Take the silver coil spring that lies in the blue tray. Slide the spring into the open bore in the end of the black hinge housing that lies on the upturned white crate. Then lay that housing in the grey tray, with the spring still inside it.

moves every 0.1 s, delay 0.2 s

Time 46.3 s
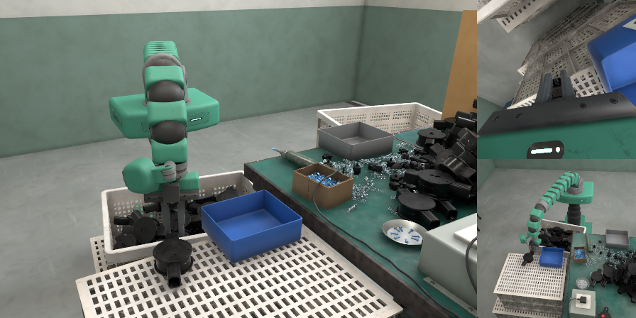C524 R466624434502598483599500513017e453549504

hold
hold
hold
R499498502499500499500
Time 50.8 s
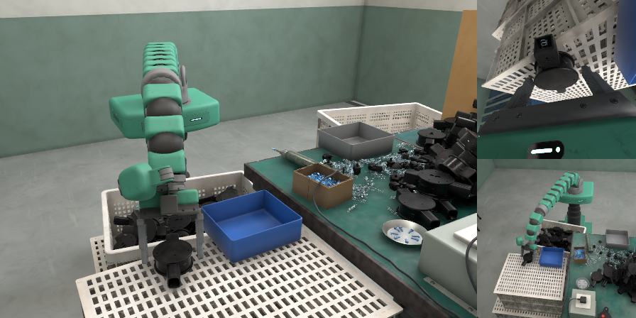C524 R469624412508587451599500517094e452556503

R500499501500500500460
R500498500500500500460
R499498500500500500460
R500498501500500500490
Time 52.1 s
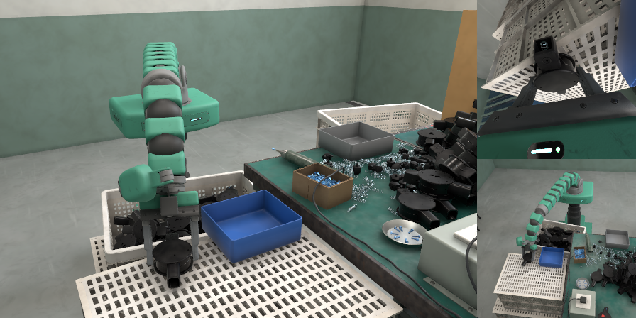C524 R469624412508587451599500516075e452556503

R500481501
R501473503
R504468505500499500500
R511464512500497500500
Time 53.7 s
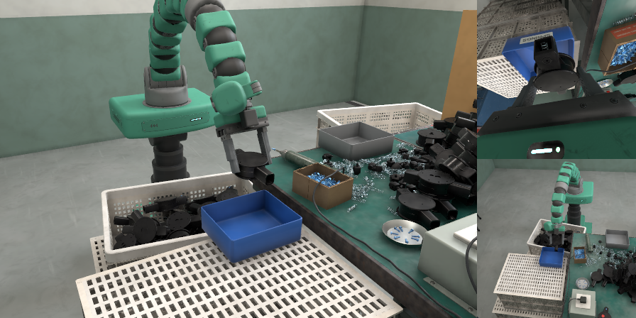C524 R510595459524589462584501555075e473509532

R547499554501486499500
R549500554501486499500e527493530
R547499554501486500500e528494530
R549499556501485499500e526495530
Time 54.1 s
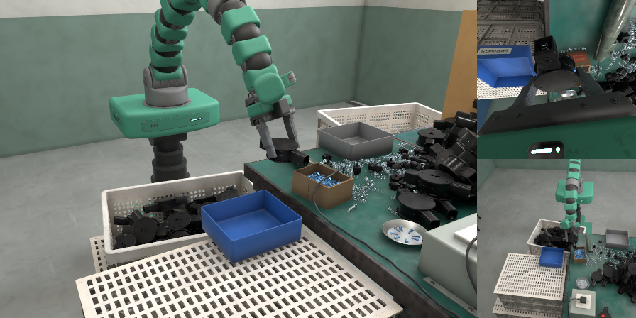C524 R530595481531589468572501570075e484503545

R548498555501485499500e525496528
R547499554501486499500
R548500556500486498500
R548500555500486498500
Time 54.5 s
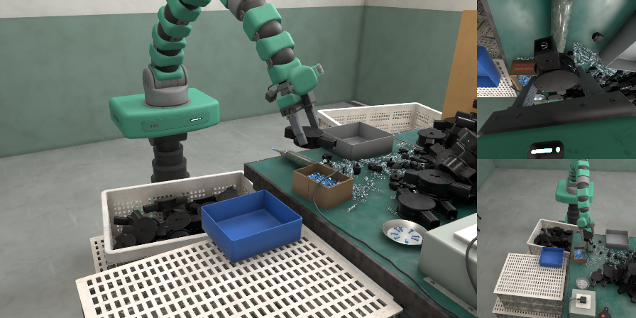C524 R550595503537589475556500583075e495501558

R547499554500486498500
R544498550499487497500
R539497544499489497500
R533497537500491498500
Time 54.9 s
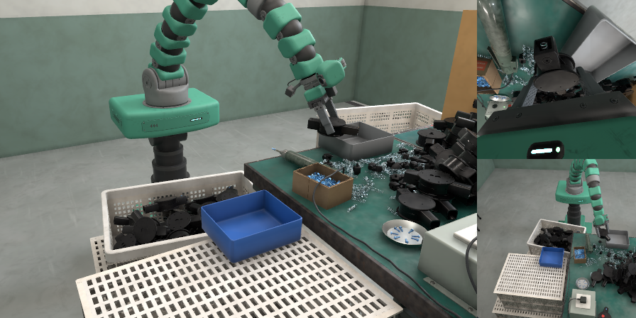C524 R570596526543588482538500592075e506500570

R527498530500492498500
R518499520500495498500
R511499513500497499500
R505499507
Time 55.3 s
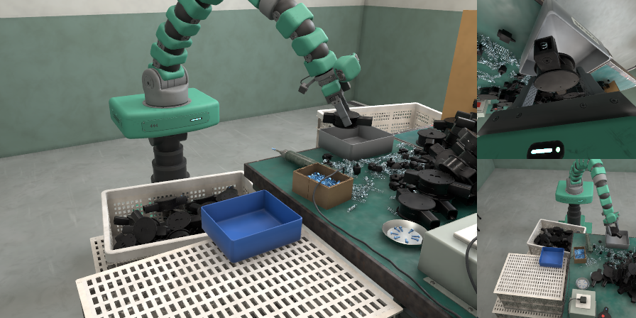C524 R583595540548587487526500596075e513501578

R501499503500499500500
hold
hold
R503501500500501500500
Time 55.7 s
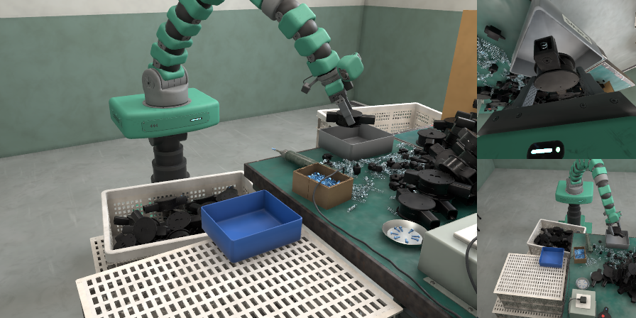C524 R585595543548587488525500597075e514501580

R506503499500502500500
R509510498500502500500
R509516498500503499500
R509524498500503499500
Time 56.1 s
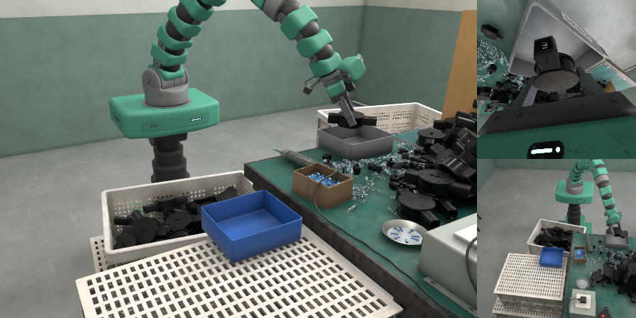C524 R587597542548587487526500597075e516503580

R506526499499502500500
R503526499499501500500
R501523500
R499517500
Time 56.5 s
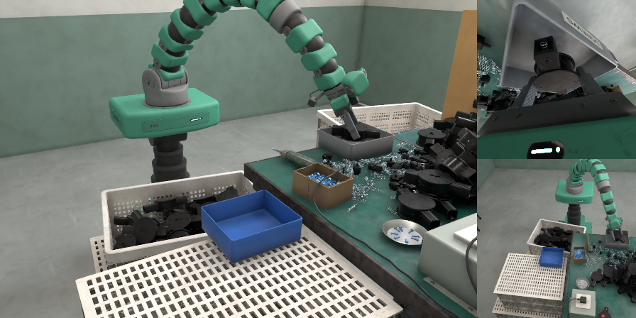C524 R590607541547587485529500596075e520510578

R499510500
R500504501
R500502501500500500513
hold
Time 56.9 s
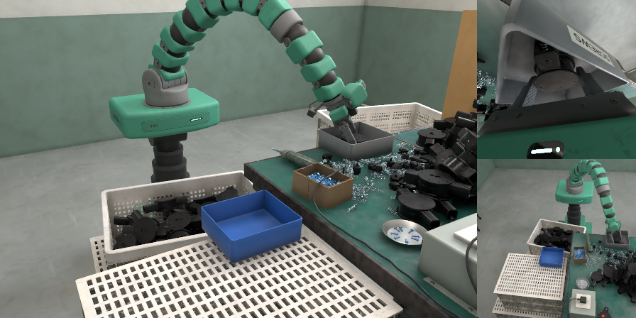C524 R590614541548587485529500596075e522515576

hold
R500501500
hold
hold
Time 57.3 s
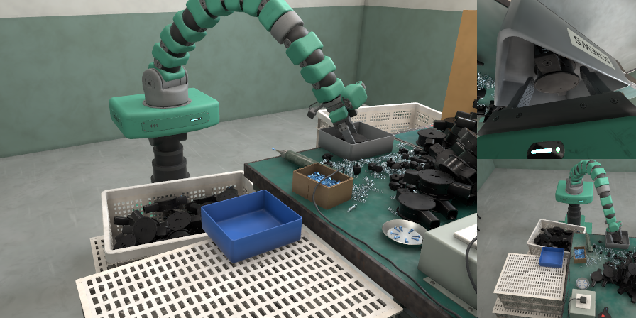C524 R590615541548587485529500596088e523516576

hold
R500493500
R499487500
R499476500
R498468499500501500503
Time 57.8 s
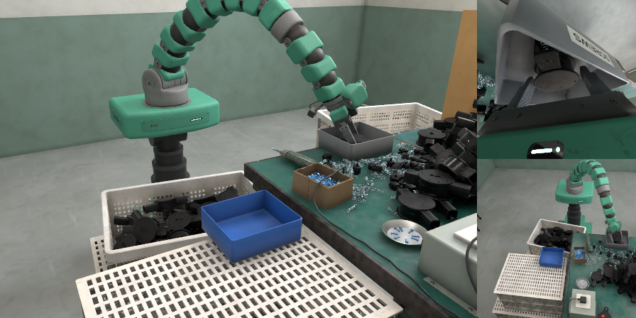C524 R590614541548587485529500596088e522515576

R491465494500502501500
R482468487501504501500
R471472476502506501500
R461478468502508502500
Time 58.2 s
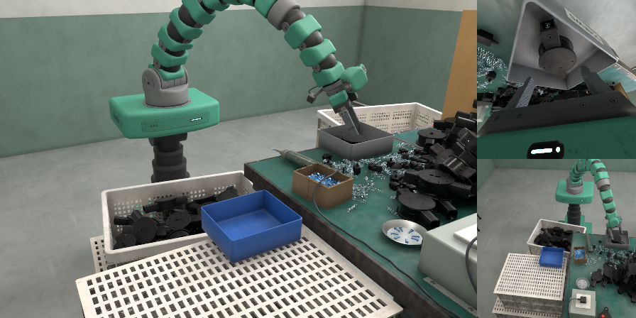C524 R587601539547587484532500595091e519508579

R453486463502510503500
R449492460502512503500
R448496457502512502500
R448497456501512502500
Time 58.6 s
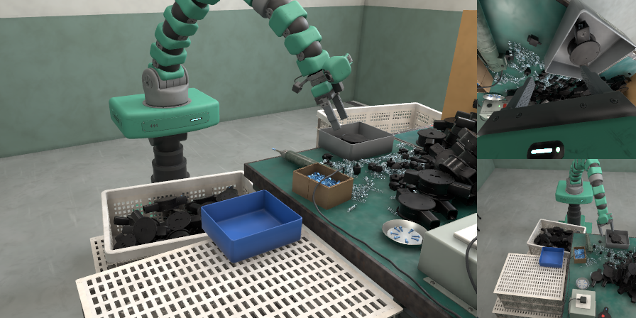C524 R570593526543588481543499590091e509500574

R448497456501512502500
R448498457501512502500
R448499457500512502500
R448499458500512502500
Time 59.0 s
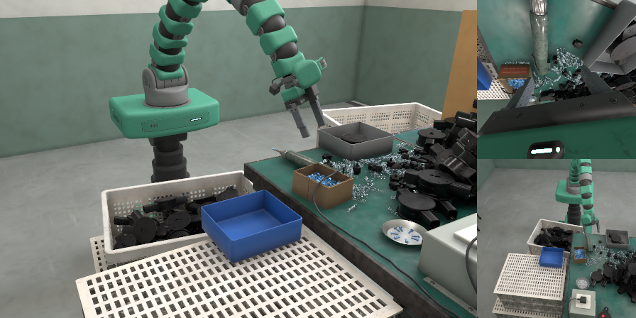C524 R548593508537590476558497581091e496497564

R448500457500512502500
R450503458500512502500
R450510460500512502500e481511477
R452518462500511502500
